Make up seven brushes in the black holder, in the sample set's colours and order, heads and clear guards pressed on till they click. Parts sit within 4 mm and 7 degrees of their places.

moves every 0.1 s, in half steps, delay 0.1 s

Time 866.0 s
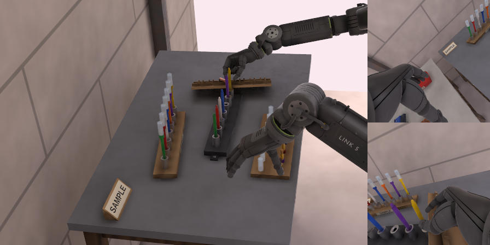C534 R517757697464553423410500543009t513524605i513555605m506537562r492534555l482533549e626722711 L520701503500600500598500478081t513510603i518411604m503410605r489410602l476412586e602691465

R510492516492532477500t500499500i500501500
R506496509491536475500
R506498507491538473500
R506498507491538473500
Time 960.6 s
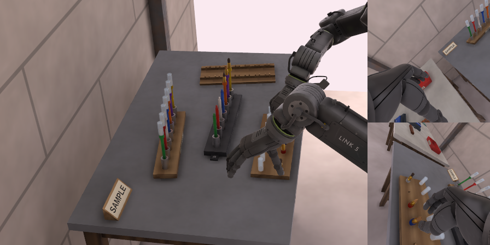C534 R552761626500600500419500441022t513522605i520557605m505557605r492534555l482533550e605725706 L520701502500600500598500478081t513510603i518411604m503410605r489410602l476412586e601691465

hold
hold
hold
hold
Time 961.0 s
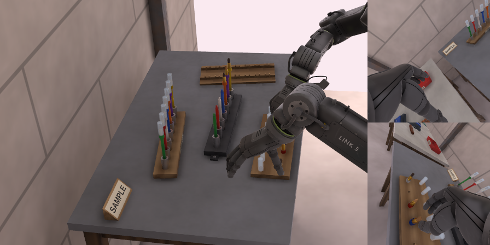C534 R552761626500600500419500441022t513522605i520557605m505557605r492534555l482533550e605725706 L520701502500600500598500478081t513510603i518411604m503410605r489410602l476412586e601691465

R500518500
R498536501
R500550500
R501552502
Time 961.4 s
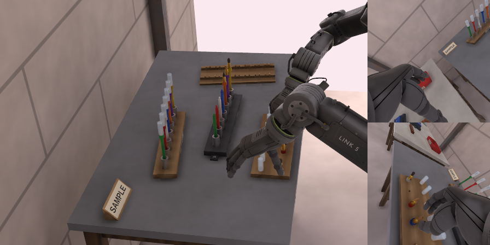C534 R552763626500600500419500441022t513522605i520557605m505557605r492534555l482533550e606725706 L520701502500600500598500478081t513510603i518411604m503410605r489410602l476412586e601691465

R502546501
R502536501
R502522499
R500512500
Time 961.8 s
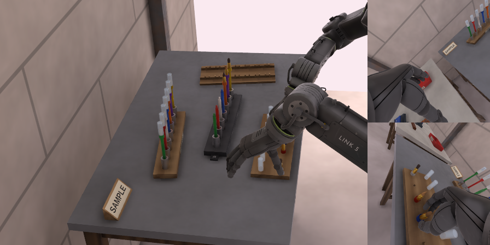C534 R552771626500600500419500441022t513522605i520557605m505557605r492534555l482533550e608728705 L520701502500600500598500478081t513510603i518411604m503410605r489410602l476412586e601691465

hold
Rt500503500i500497500m500498500
Rt500505500i500495500m500495500
Rt500505500i500495500
